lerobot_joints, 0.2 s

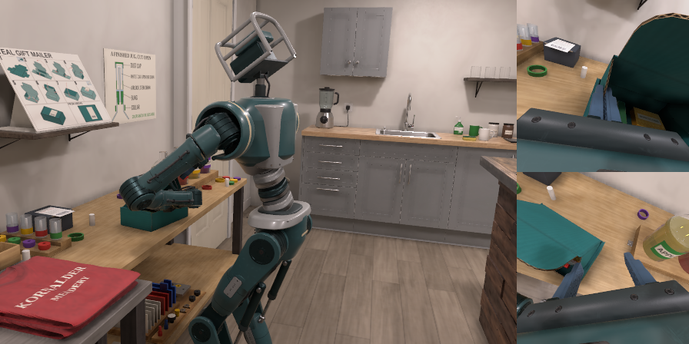R joints 78 57 -97 136 30 -66 47, 439 -146 184, 67 21 -71, 58 -74 33, 72. L joints 47 33 -104 117 -39 -94 109, 439 98 114, 98 4 -17, 5 -99 9, 2. Torso joints 402. Base. Camera -599 1403 574, 40 -89 -20, -91 -41 4
{"right_j1.pos": 77.6, "right_j2.pos": 57.2, "right_j3.pos": -96.8, "right_j4.pos": 135.7, "right_j5.pos": 30.0, "right_j6.pos": -65.9, "right_j7.pos": 46.8, "right_grip.pos": 65, "left_j1.pos": 47.2, "left_j2.pos": 32.7, "left_j3.pos": -103.9, "left_j4.pos": 116.8, "left_j5.pos": -39.0, "left_j6.pos": -94.4, "left_j7.pos": 108.9, "left_grip.pos": 2, "t1.pos": 402.1, "forward.pos": 0.0, "left.pos": 0.0, "turn_left.pos": 0.0}

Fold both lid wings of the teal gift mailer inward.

{"right_j1.pos": 90.0, "right_j2.pos": 53.0, "right_j3.pos": -97.5, "right_j4.pos": 126.4, "right_j5.pos": 58.7, "right_j6.pos": -66.4, "right_j7.pos": 17.1, "right_grip.pos": 65, "left_j1.pos": 47.1, "left_j2.pos": 32.8, "left_j3.pos": -103.7, "left_j4.pos": 116.7, "left_j5.pos": -38.9, "left_j6.pos": -94.5, "left_j7.pos": 109.2, "left_grip.pos": 0, "t1.pos": 402.1, "forward.pos": 0.1, "left.pos": 0.1, "turn_left.pos": 0.0}
